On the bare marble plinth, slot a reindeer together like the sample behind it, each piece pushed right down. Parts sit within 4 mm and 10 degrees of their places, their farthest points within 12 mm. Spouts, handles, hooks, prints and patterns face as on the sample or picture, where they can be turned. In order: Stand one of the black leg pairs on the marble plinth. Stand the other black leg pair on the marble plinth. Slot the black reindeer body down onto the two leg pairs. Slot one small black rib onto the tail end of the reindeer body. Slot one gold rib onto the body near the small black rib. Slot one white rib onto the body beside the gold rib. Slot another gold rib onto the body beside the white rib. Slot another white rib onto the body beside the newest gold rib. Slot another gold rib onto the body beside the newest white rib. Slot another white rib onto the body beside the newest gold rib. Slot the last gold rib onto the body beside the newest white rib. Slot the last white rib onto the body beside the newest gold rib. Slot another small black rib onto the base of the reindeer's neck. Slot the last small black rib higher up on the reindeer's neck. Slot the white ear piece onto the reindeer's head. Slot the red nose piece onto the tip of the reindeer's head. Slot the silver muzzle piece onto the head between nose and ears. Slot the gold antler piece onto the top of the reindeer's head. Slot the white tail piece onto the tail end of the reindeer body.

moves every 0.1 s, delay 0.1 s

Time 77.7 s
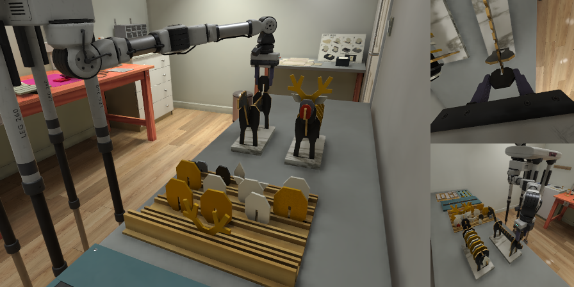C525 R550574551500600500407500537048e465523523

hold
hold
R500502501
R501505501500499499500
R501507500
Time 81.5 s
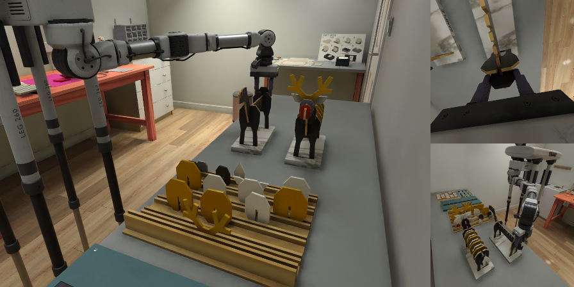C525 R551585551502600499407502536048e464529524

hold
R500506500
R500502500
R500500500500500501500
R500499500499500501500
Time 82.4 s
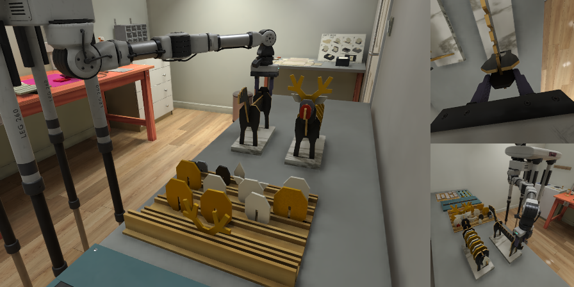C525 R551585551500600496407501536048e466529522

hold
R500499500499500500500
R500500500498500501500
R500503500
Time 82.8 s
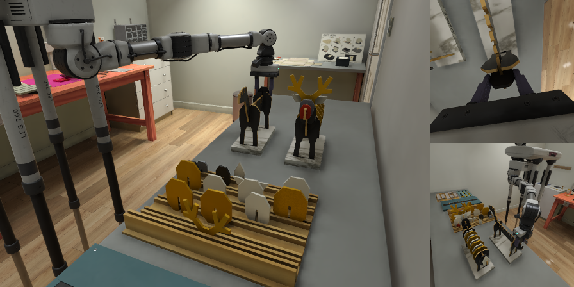C525 R551585552499600495407501536048e468529520

R500505500
R499508500
R500510500
R500511500
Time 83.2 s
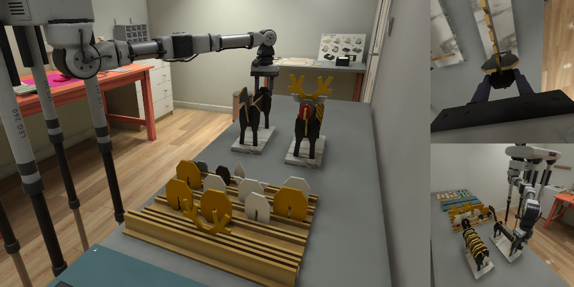C525 R551585552499600494407502536048e469529520

R500512499
R500511500501500500500
R500511500
hold
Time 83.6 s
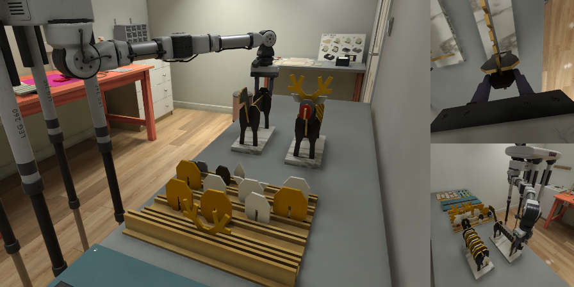C525 R551586551500600494407502537048e468529520

hold
R500514500
R500518500502500500500
R500520499
R499517499502500500500
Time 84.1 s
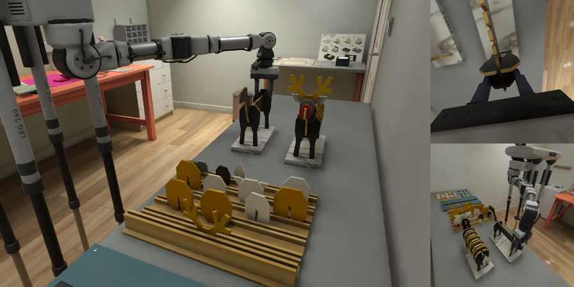C525 R551589552500600496407502537048e466530522

R499517499
R499517499501500500500
R499516499501500500500
R500514499
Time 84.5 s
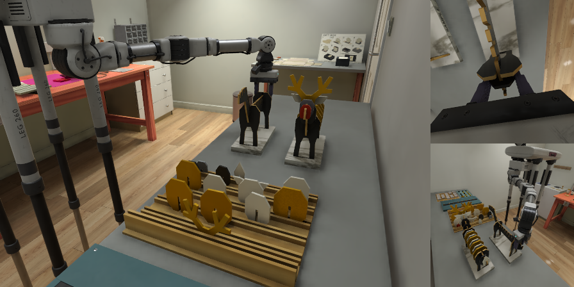C525 R551592551501600499407502537048e464532524

R500513499
R500514499
hold
R500512499
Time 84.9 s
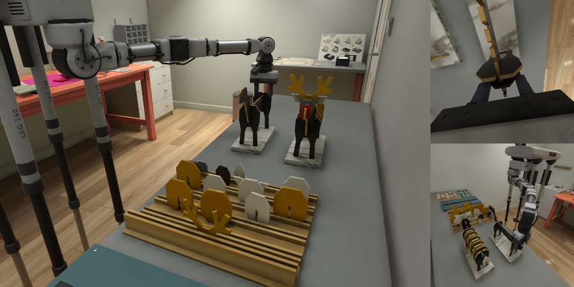C525 R551592551501600498407502537048e465532524

R499507499
R499502499
R500501499
hold
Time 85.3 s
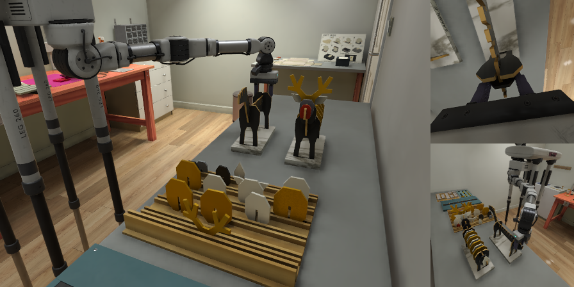C525 R551592551501600499407501537048e464532525

R500501499501500500500
hold
hold
R500502500500500500513
hold
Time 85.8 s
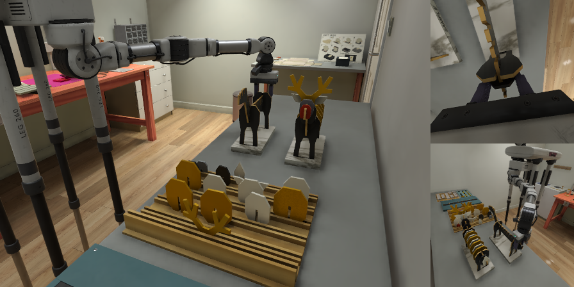C525 R551592551501600499407501537048e464532525

hold
hold
R500499500
R499492500
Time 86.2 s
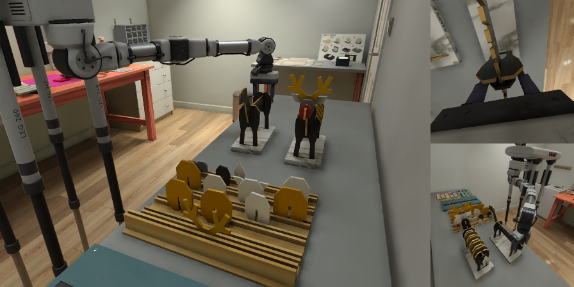C525 R551592551501600499407501537061e464532525

R499484500
R500470500
R498460498500499500460
R488461488500495500460
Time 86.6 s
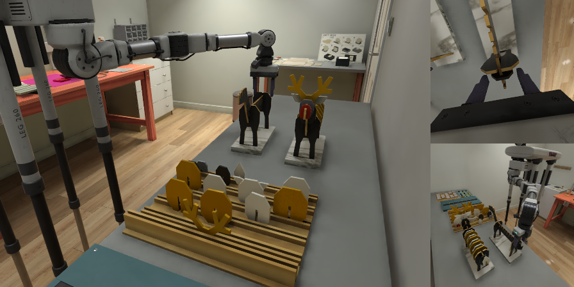C525 R550580551501600499407501536061e463526525

R476471477500490500460
R467486468500486501463
R462499463500484501500
R461507461500484500500e461506525
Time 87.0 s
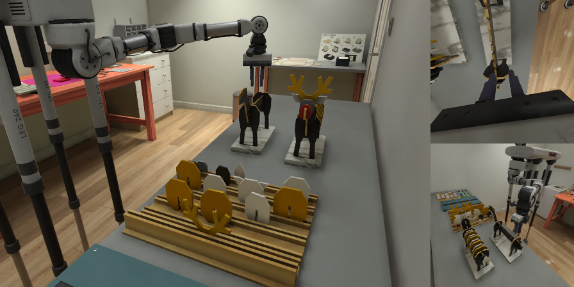C525 R537573538501600501402501518021e447521538

R461508460499484500500
R460509460499484501500
R461508460499483501500
R461508460499483501500
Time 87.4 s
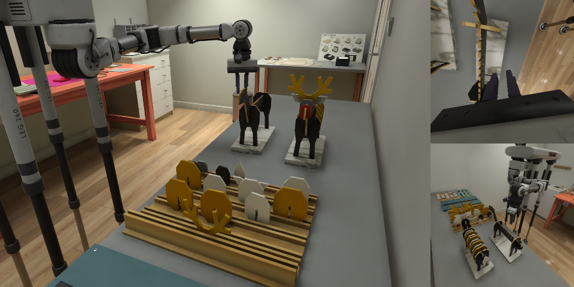C525 R521576521501600501400501493019e434523545

R462508459499483501500
R464509457499484501500
R467509455499484501500
R470508454499483501500
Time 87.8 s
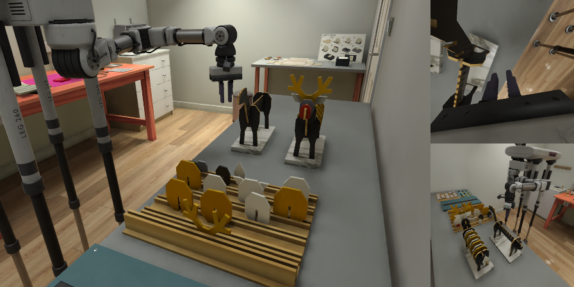C525 R505580502500600501405501469019e427523547

R472508453500483500500
R475508450500484500500
R478508449499484501500e519502493
R481508448499484501500e526505490
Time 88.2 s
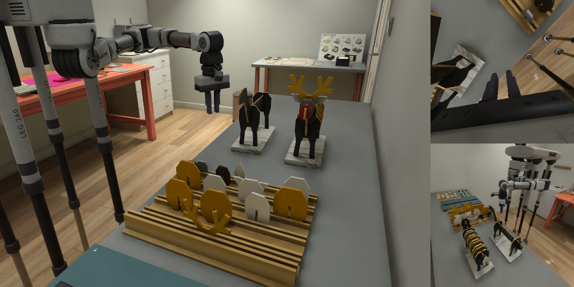C525 R494583481500600501415501447019e432523546

R483508448499484500500
R484507447499484500500
R484507447500483500500
R484508448500483500500
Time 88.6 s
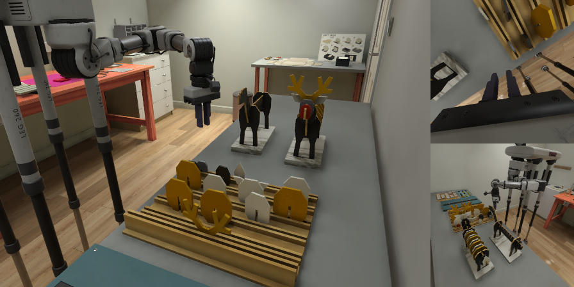C525 R487586458500600501431501428019e447523538

R485508448499484500500
R485507450499485500500
R486507453499485500500
R489509462499488500500
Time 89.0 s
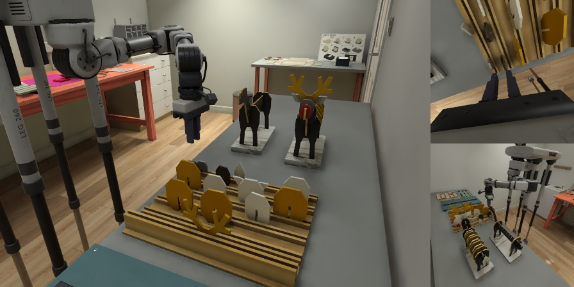C525 R481589436500600500449500414019e464523524

R492511472500492500500
R495511484500496500500e512508487
R498509494e504508496
R500505499e501506499
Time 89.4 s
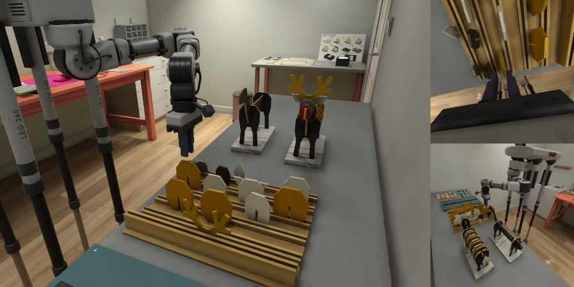C525 R478594428500600500456500410019e470526517

hold
hold
hold
hold
hold
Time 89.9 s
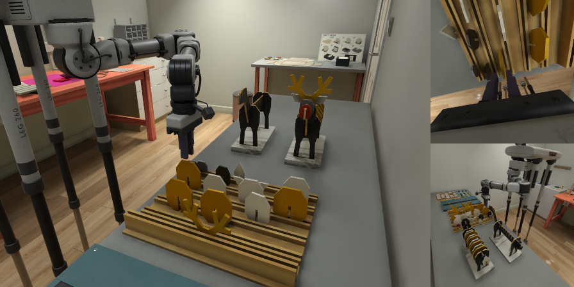C525 R478594428500600500456500410019e470527517

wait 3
R500505500
R500510500499500501500
R500516500
R500519500
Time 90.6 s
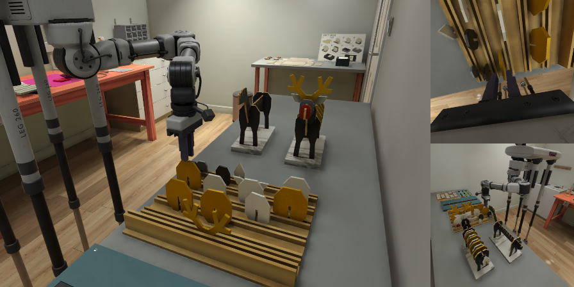C525 R479597428499600499456499410019e470529517

R500516499
R500510500
hold
R499501500
